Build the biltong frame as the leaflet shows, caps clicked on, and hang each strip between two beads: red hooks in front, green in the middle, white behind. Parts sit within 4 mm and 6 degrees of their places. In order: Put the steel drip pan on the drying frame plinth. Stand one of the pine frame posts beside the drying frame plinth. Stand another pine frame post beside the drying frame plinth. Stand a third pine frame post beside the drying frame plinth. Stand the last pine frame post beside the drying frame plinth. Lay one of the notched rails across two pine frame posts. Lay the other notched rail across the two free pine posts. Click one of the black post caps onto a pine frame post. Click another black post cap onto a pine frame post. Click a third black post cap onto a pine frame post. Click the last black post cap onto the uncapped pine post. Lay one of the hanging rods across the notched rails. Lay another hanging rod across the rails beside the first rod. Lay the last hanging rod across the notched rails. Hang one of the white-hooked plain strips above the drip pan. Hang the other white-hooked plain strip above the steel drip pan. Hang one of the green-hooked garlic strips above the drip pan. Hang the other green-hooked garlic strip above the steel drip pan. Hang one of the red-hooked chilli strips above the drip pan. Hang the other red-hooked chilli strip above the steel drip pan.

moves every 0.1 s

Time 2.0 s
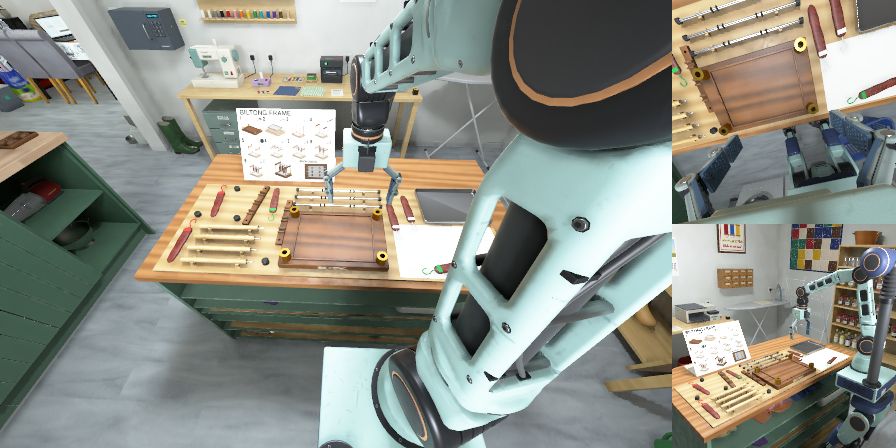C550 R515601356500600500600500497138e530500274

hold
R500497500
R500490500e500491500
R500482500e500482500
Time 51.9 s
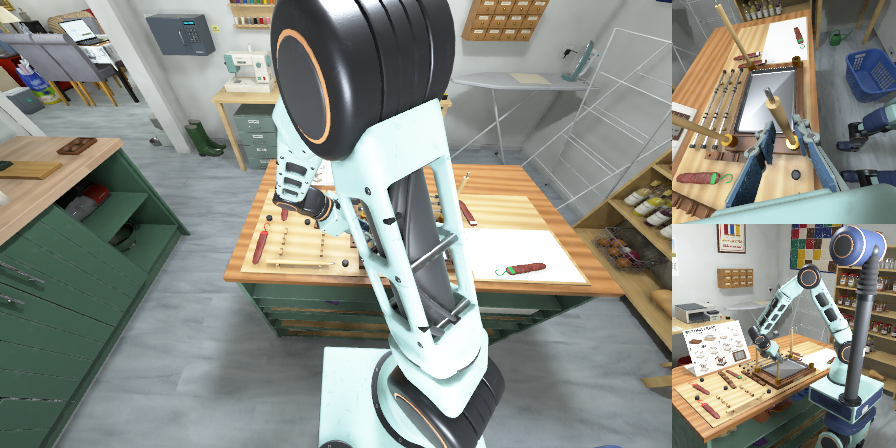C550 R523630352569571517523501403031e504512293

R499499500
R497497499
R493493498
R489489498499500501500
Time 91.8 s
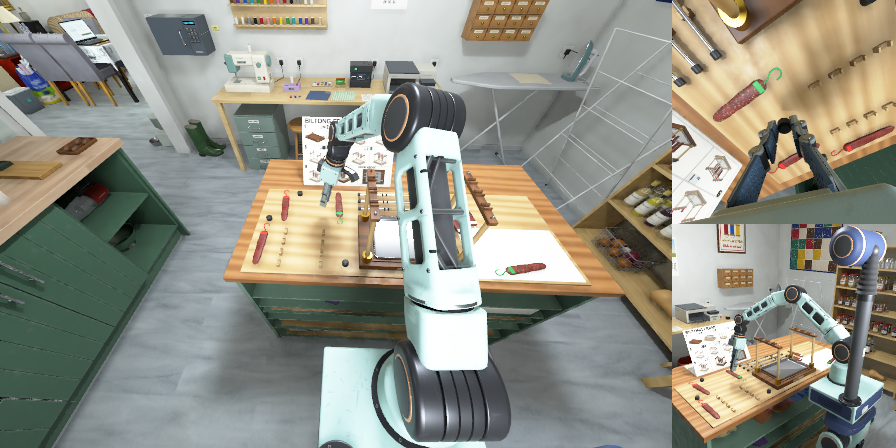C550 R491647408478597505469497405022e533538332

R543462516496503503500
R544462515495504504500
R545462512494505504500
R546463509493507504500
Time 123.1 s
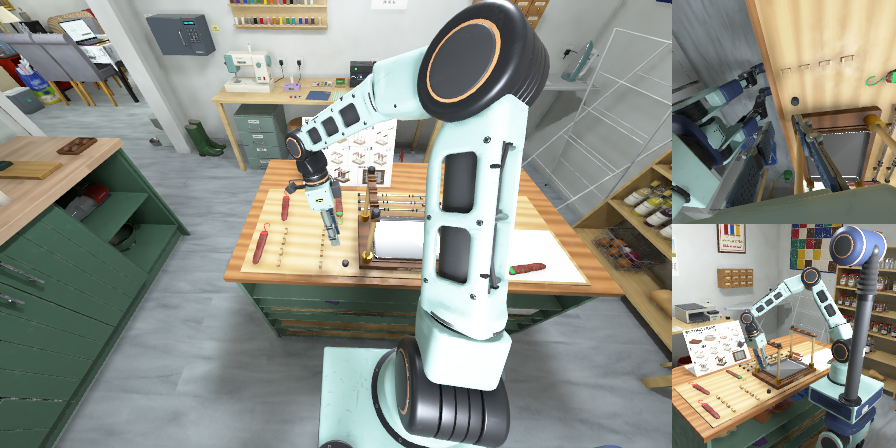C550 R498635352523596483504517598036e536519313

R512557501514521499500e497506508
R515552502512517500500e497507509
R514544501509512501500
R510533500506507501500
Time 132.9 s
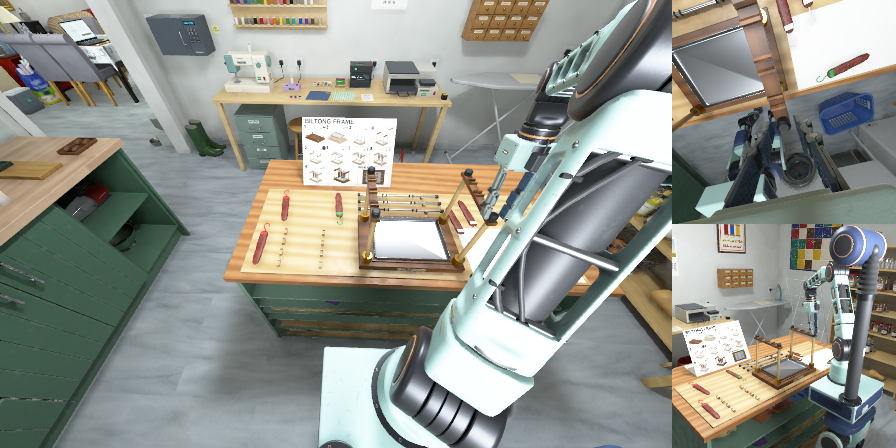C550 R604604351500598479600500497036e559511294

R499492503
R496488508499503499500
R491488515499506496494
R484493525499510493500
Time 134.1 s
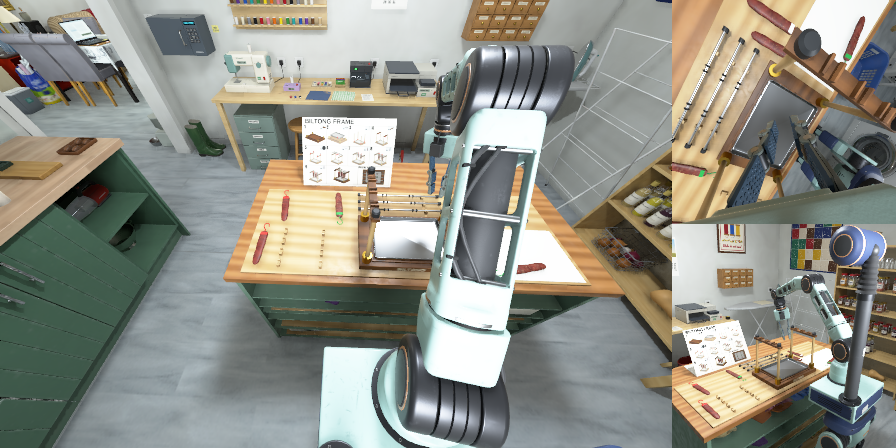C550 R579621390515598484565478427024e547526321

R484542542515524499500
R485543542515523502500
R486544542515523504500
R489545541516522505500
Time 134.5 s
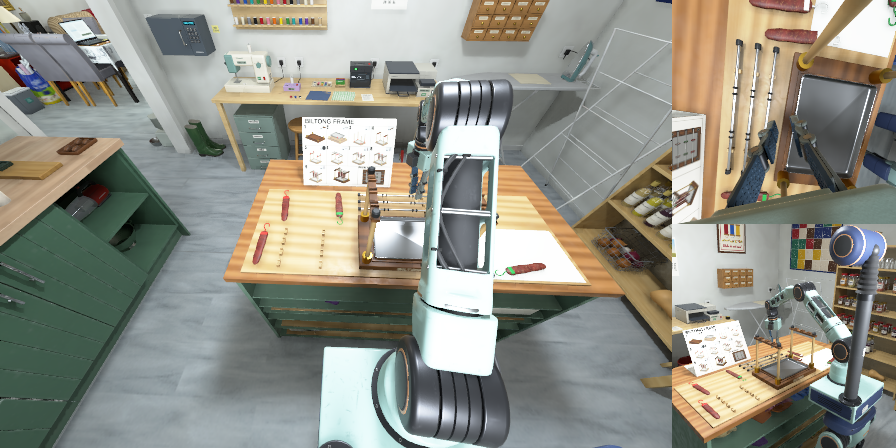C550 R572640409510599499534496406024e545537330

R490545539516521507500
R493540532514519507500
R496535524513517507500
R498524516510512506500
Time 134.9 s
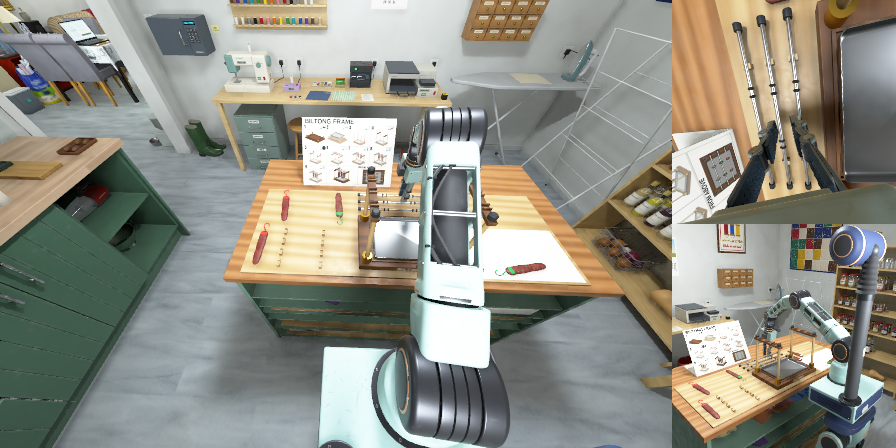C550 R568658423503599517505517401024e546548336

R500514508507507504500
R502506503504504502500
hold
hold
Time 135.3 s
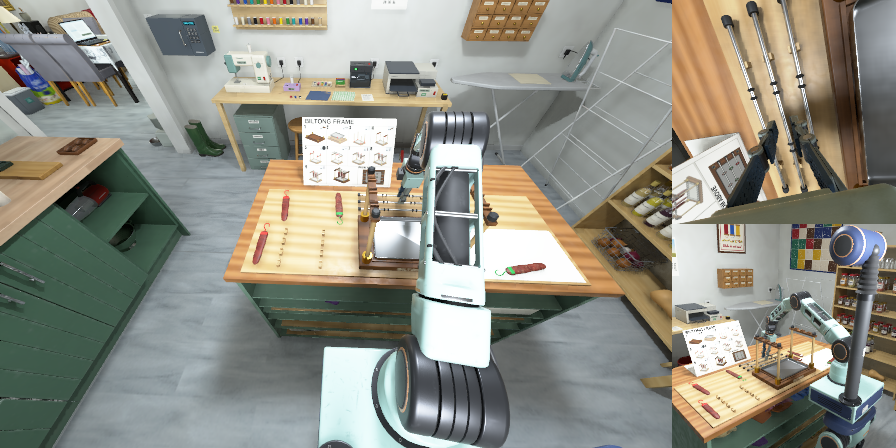C550 R568662425501597523496523403024e548549337

hold
hold
R500503500
R501506501
R501511502
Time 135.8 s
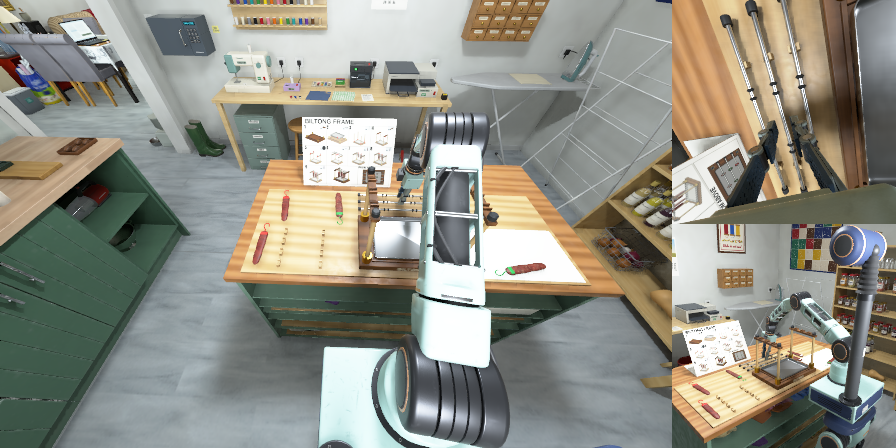C550 R568663425501597523497523403024e548550337

R502513503
R501513503
R501512503
R500509502
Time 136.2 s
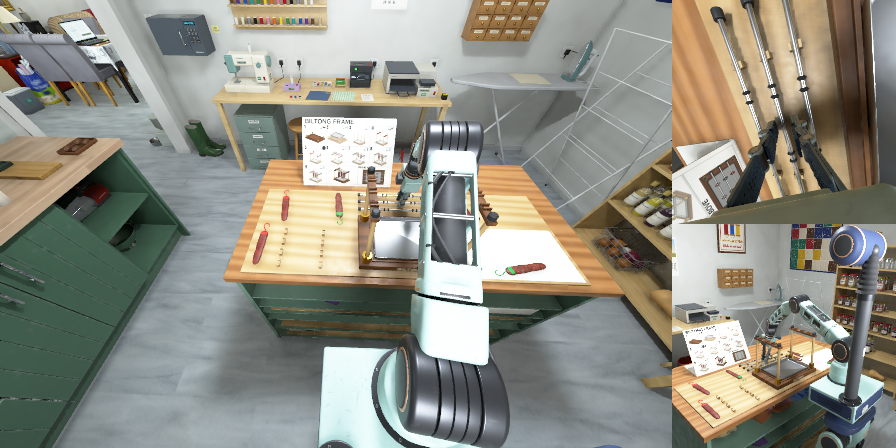C550 R569669427500597522497522403024e549554339

R500505501
hold
hold
R500500500500499500476
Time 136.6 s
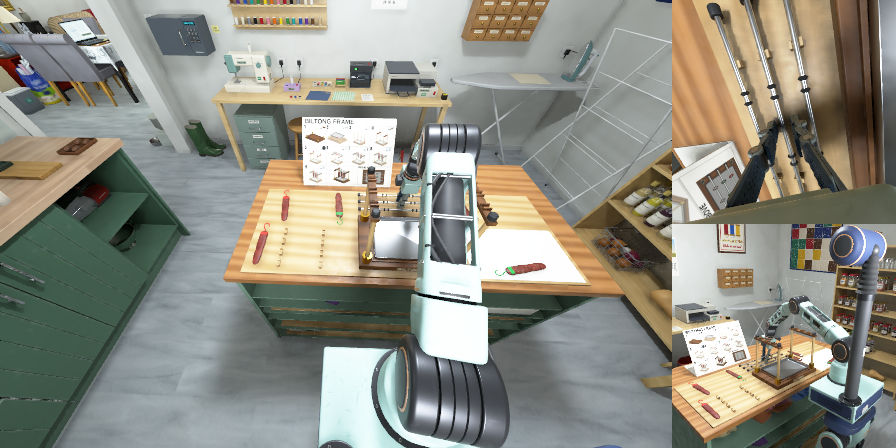C550 R569670427501597523497523403024e549555339

hold
hold
hold
hold
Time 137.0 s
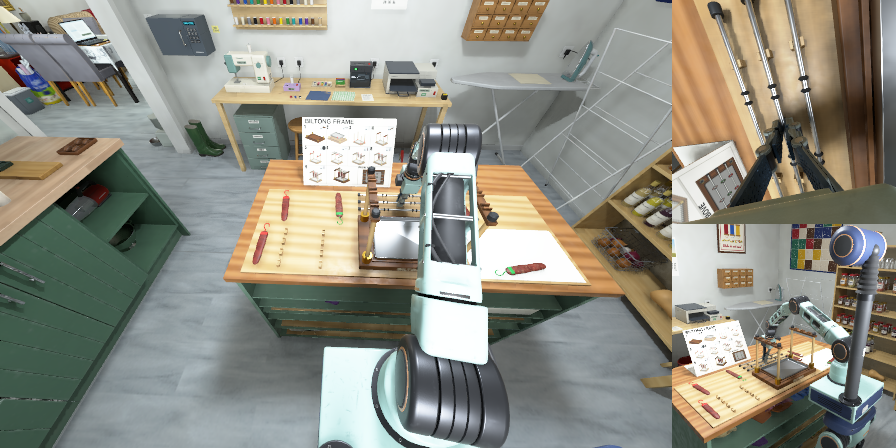C550 R569670427500597523497523403006e549555339

hold
hold
hold
hold
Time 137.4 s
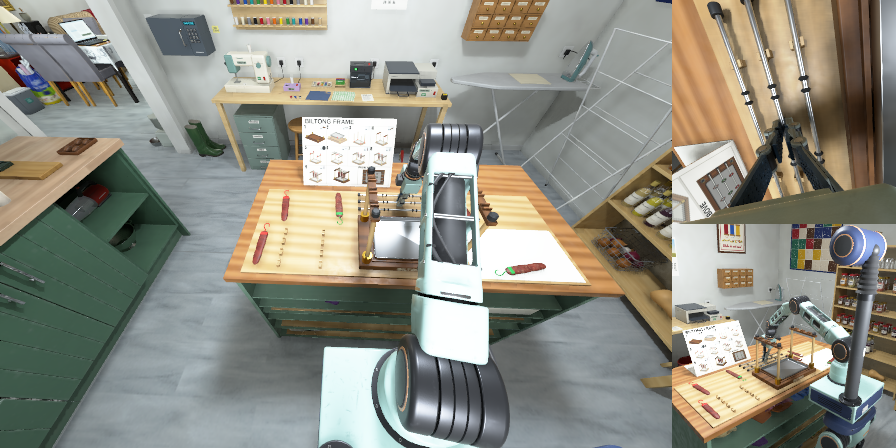C550 R569670427500597523497523403006e550555339

R500497500
R500492500
R500481500501500499500
R501469499502501500500
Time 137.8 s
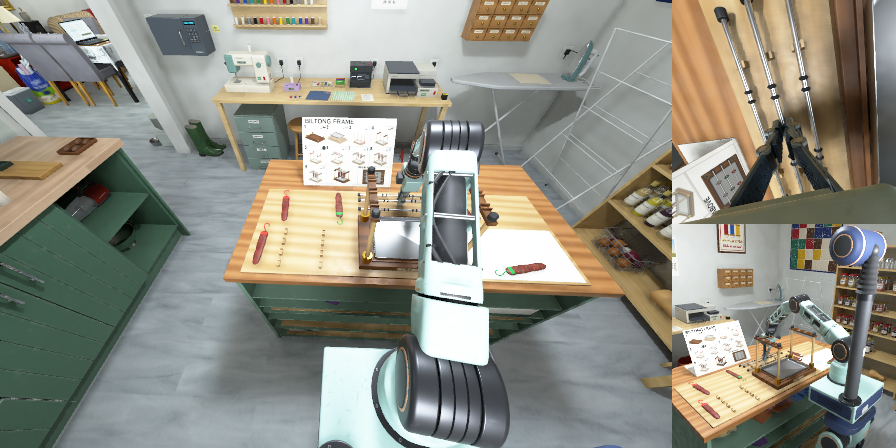C550 R569666427501597523497523403006e549552338

R502456497502500501500
R502448495503500501500
R502442492503500501500
R503441489502500501500
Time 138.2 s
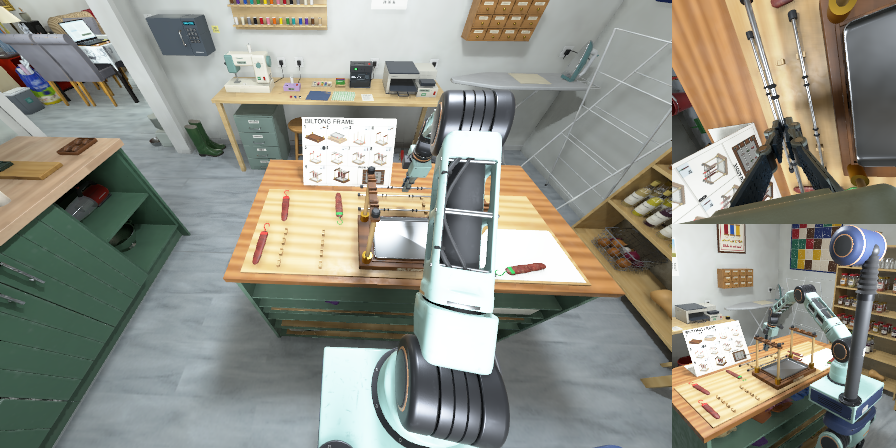C550 R570644425500596528497528404006e548537330

R504439488
R504441485499500501500
R502442482498500501500
R501446478497500501500
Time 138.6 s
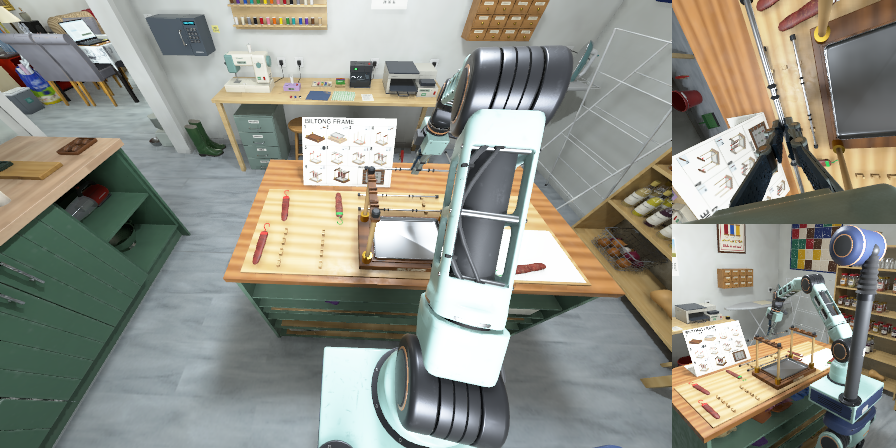C550 R571618418498596529497529404006e547524318

R499453474495500501500
R497462470493500500500
R494473465490500500500e497486483
R492485462488500500500
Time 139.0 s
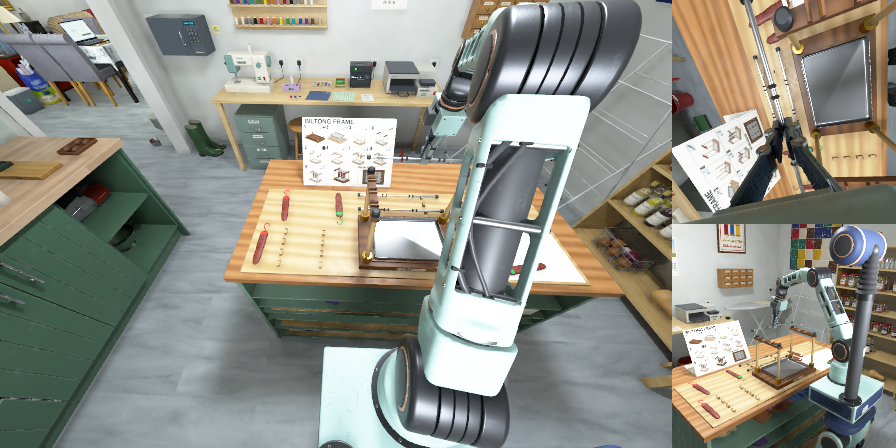C550 R569601405498598520496520402006e545516309

R493495463487500500500
R493502467487499500500
R494505475489499499500
R496505484493500499500
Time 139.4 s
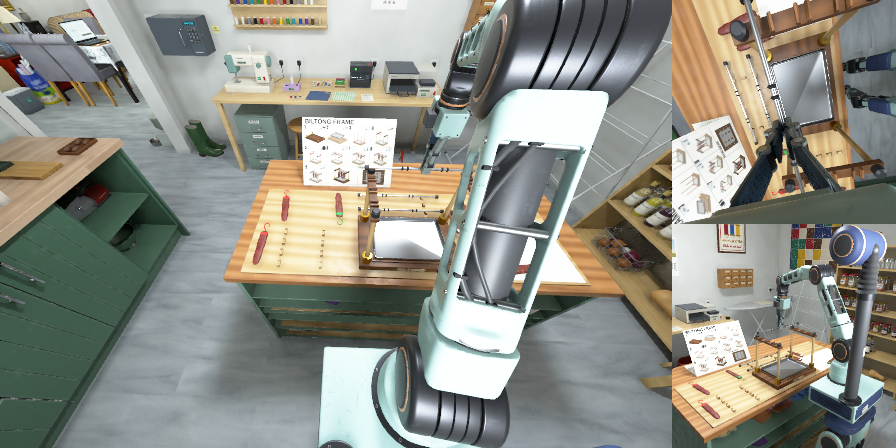C550 R567600391499600503497503400006e543513306

hold
R500501498
hold
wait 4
R500501500
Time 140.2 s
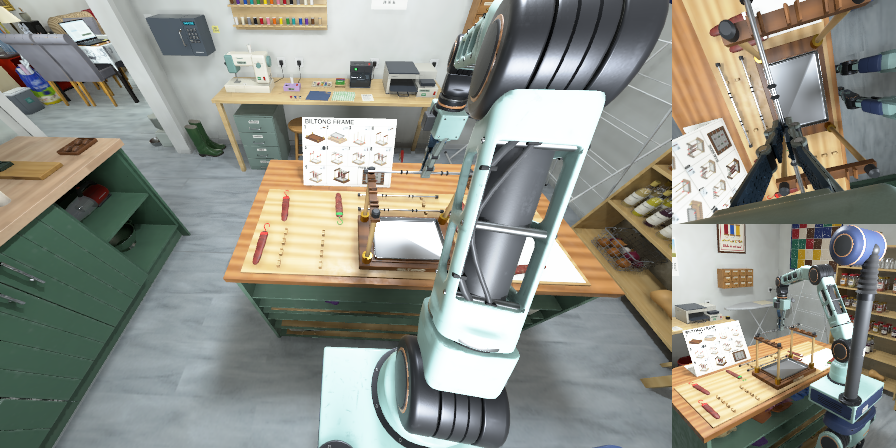C550 R566601389499600500497500400006e543513306

R500502500
R500504501500500501500
R501505502
R501505502
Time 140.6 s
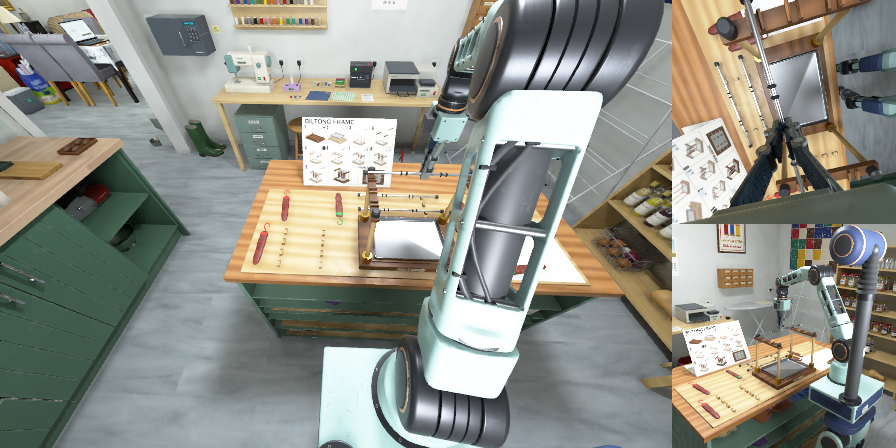C550 R566602389498600500497500400006e544514306

R500505501
R500505500
R500505500
R500505500
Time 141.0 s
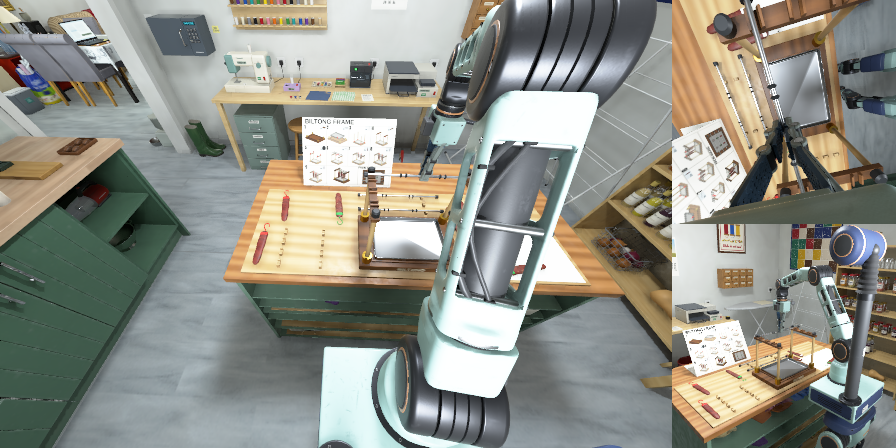C550 R566605389498600500497500400006e544514307

R500505500
R500506500
R500506500
R500505500
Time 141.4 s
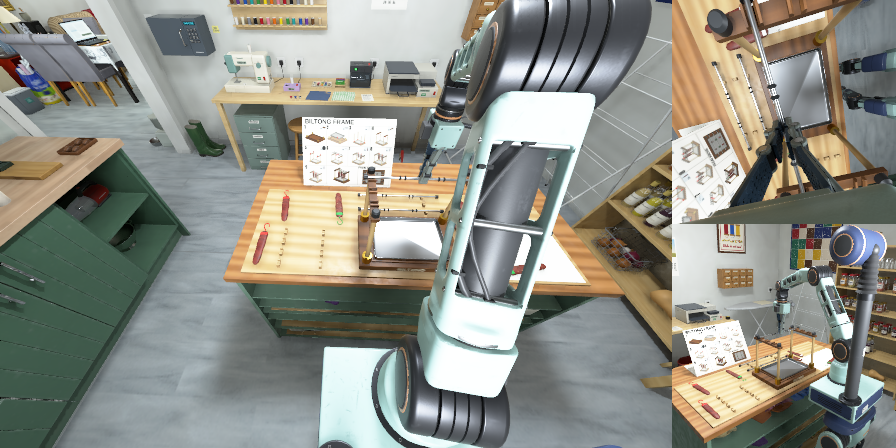C550 R566607389498600500497500400006e544515308

R500504500
R499503500
hold
R500502500
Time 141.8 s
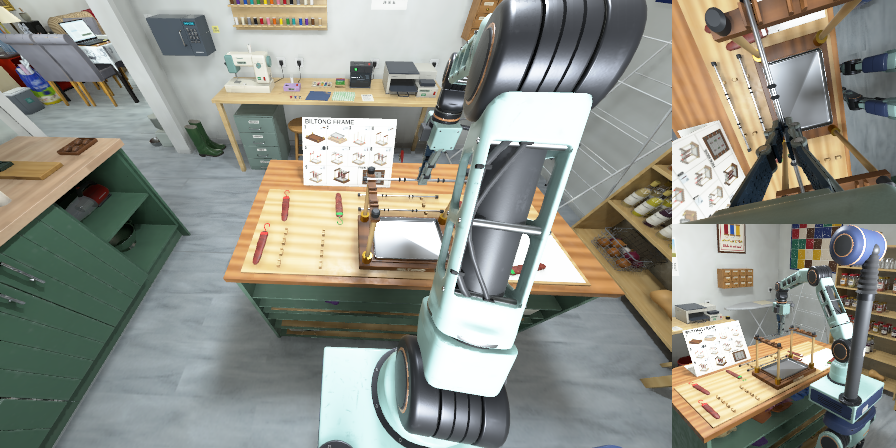C550 R566608389499600500497500400006e543515308

hold
R500500500500500500500
R500500500500500501500
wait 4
R500500500500500501515
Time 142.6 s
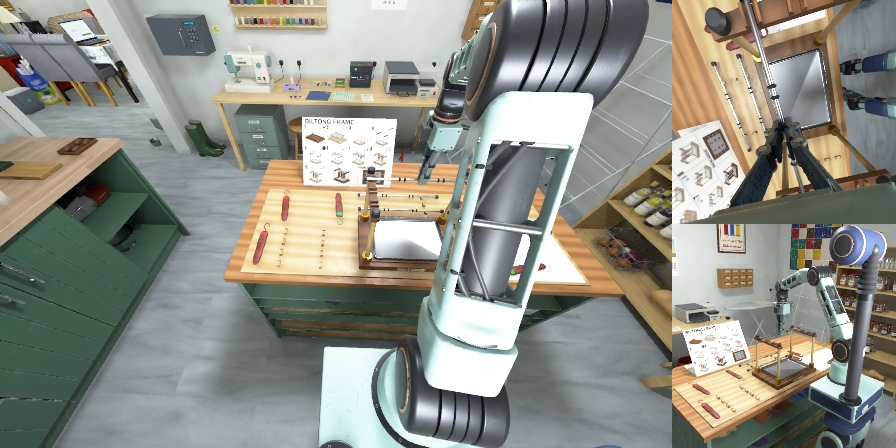C550 R566608389499600501497501400006e543515308

hold
hold
hold
hold
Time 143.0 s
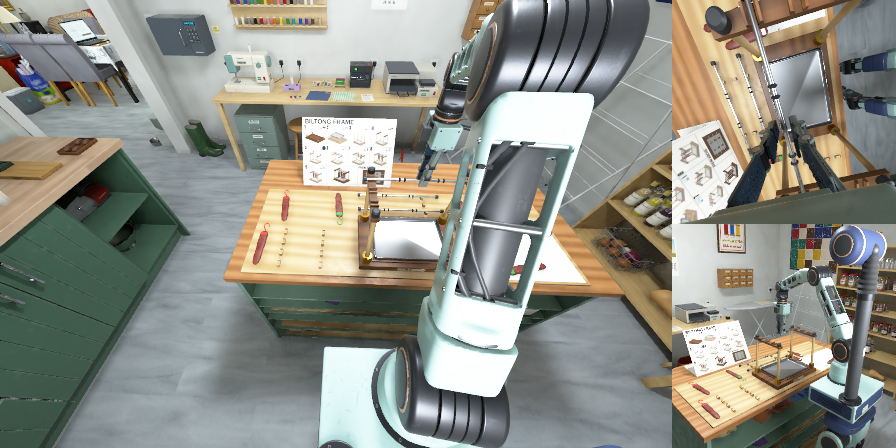C550 R566608389498600501497500400021e544515308

R500498500
R500494500
R501489502500501499500
R501485503499502497500
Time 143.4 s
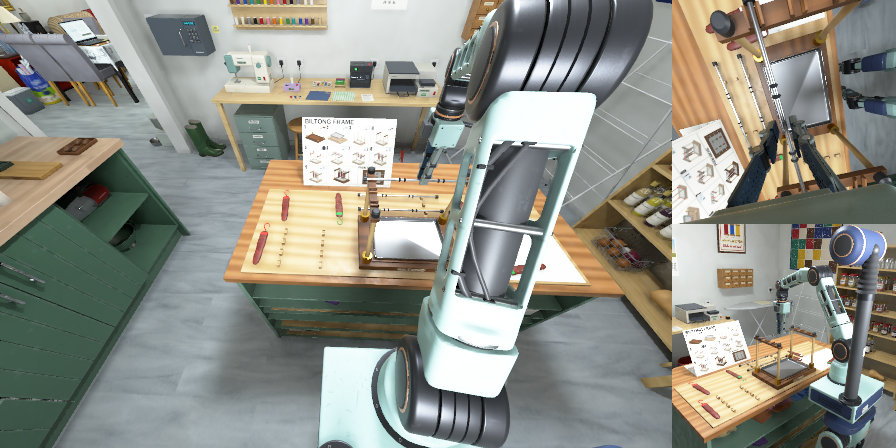C550 R567606390499600501496501400021e543515307

R500486508499504495500
R501490515499505493500
R502501524499506491500
R502513531500506491503
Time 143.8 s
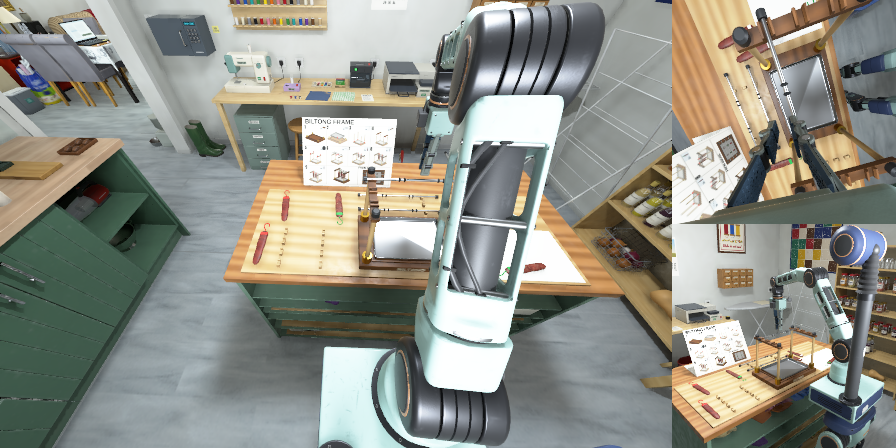C550 R567602396509600499489500401021e540518313

R502526535502505492500
R502537536503503494500
R503545536505500497500
R503550535507498500500
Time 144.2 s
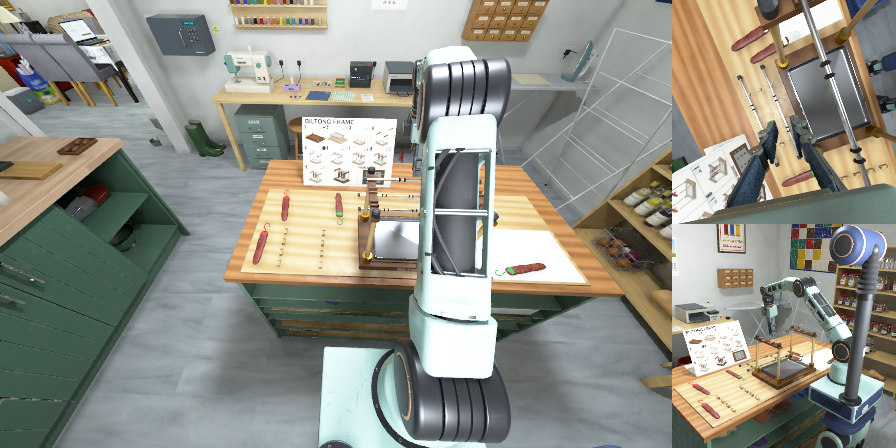C550 R568617411517599502485504401024e539531326

R503552534508496503500
R502553533509494505500
R502554532509493506500
R502555530508493507500
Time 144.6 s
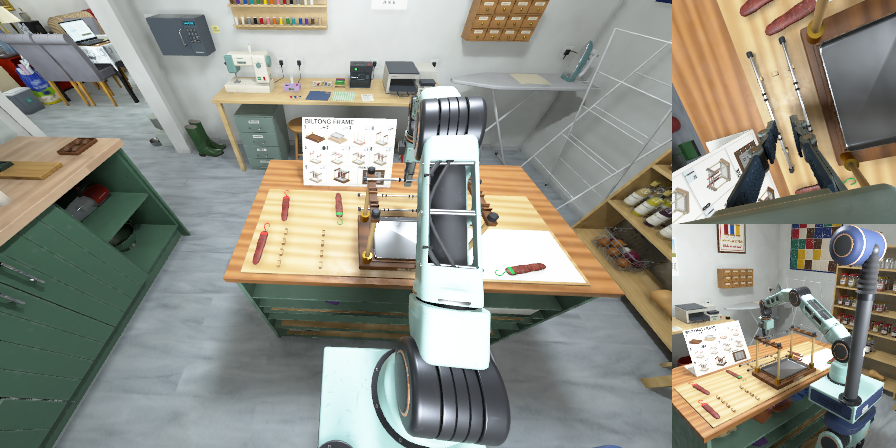C550 R568640426510599513491514401024e544545335

R502550526507494506500
R502545521507496505500
R501533515505497504500
R501522509503498502500
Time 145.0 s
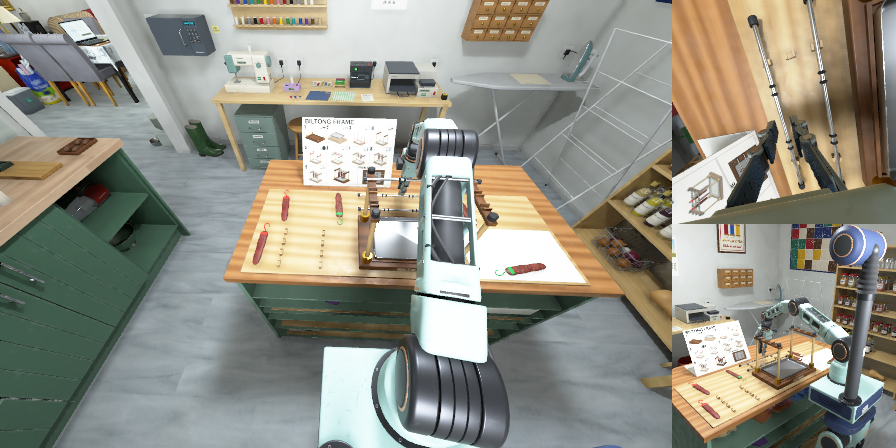C550 R569659435502598521496521402024e550559341

R501511505502499501500
R500504502
hold
hold
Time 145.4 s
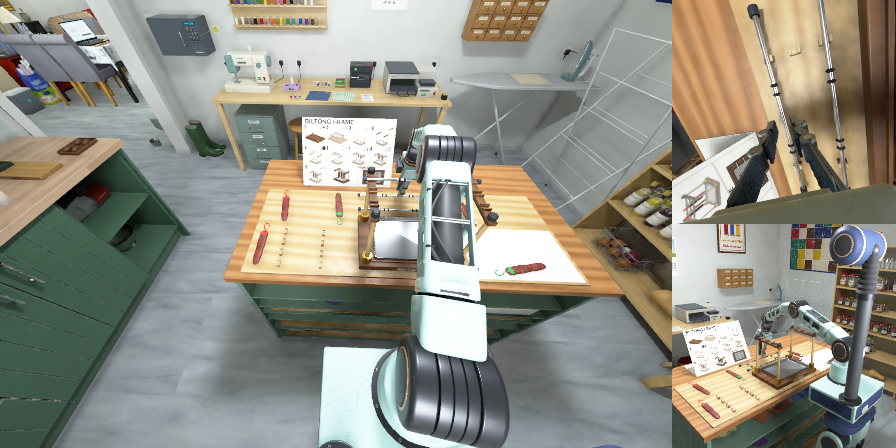C550 R569662437501598522497522403024e551562341

hold
R500502500
R500506501
R500510502
R499513503
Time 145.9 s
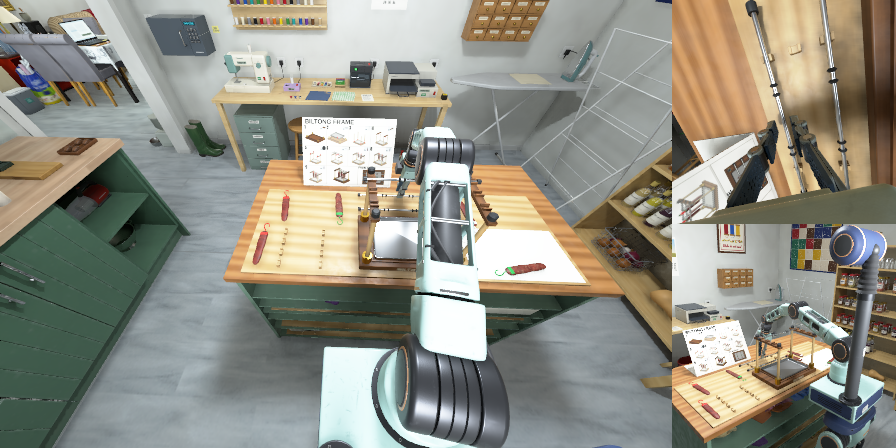C550 R569664437501598522497522403024e551564342

R499513503
R500512502
R500508502
R500505501
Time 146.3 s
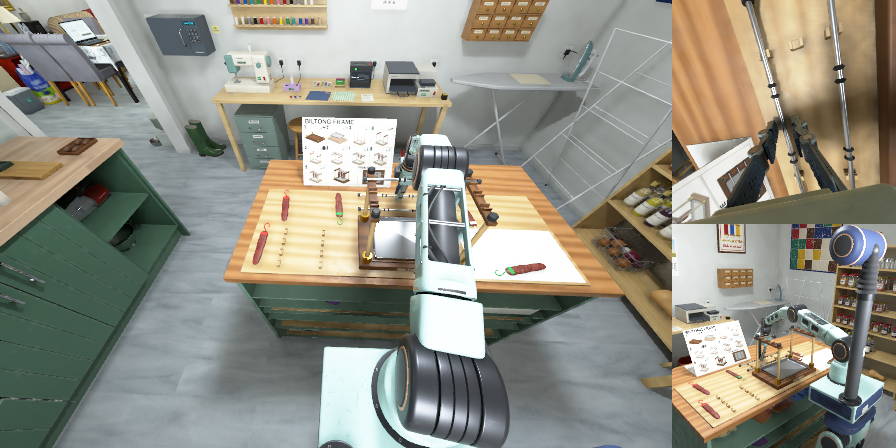C550 R569669438501598522497522403024e551568343

hold
hold
R500499500501499500476
hold
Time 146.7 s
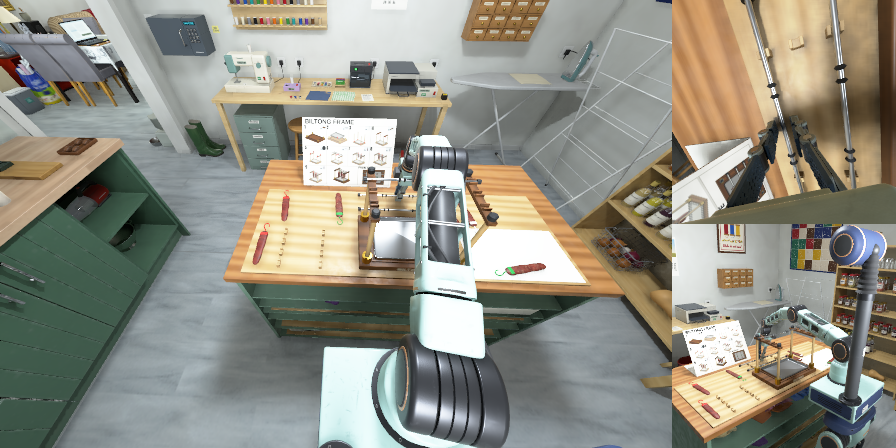C550 R569670438501597523498523403022e551568343

R500500500500500500500
hold
hold
hold
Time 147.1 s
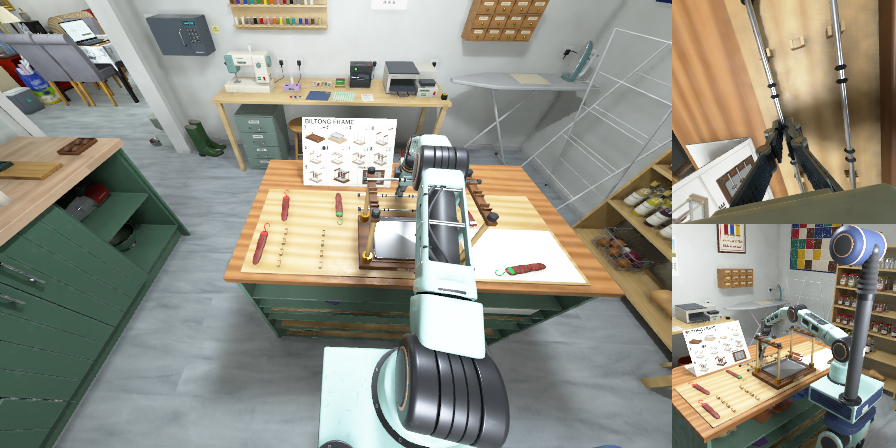C550 R569670438500597523497523403006e551568343

hold
hold
R500497500
R500492500
R501482498502500500500
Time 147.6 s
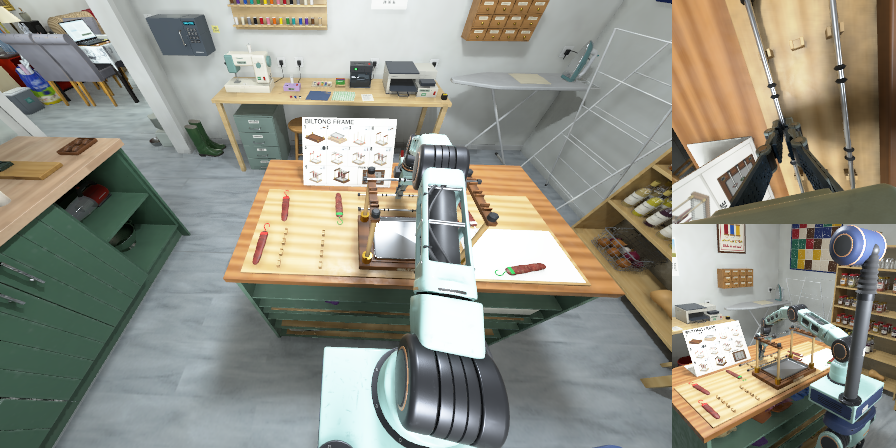C550 R569668438501597523498523403006e551567343

R501472496503499501500
R500460492504498501500
R500452489504498501500
R500446485504499501500
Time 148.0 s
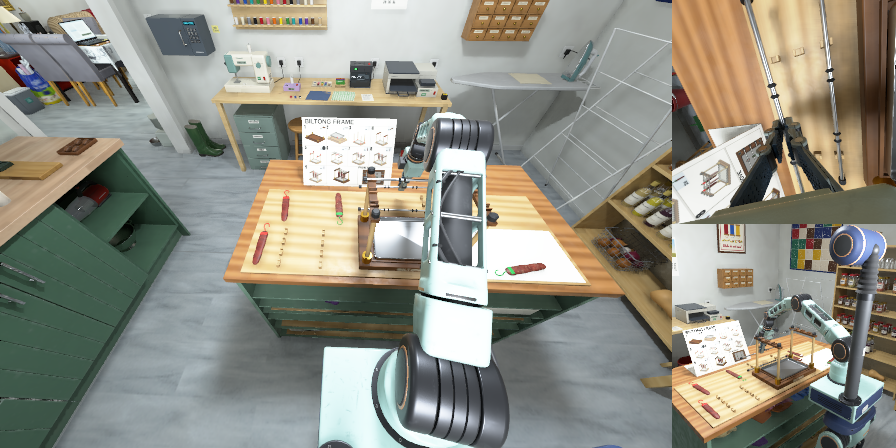C550 R569652435499596529499529404006e552550336

R501444482503499501500
R500443480
R499445477500499501500e501463471
R499446474499499501500
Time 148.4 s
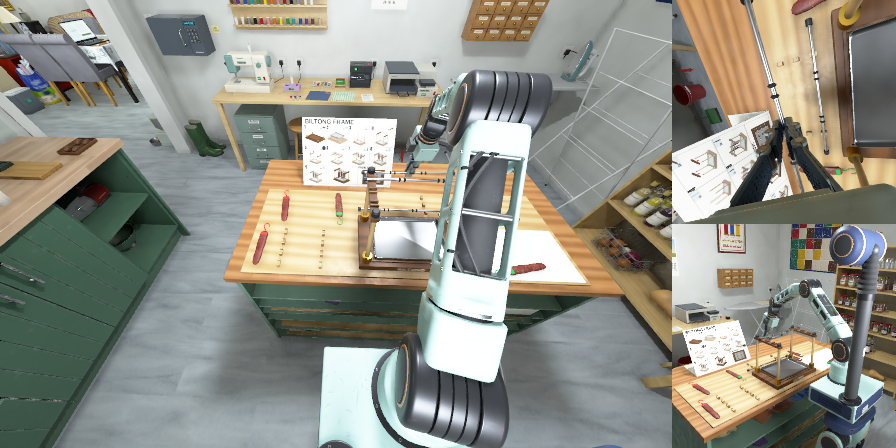C550 R569627426498594533500533406006e552530323

R499448471498500501500
R497452467496500501500
R497458462494500500500
R497466457492500500500
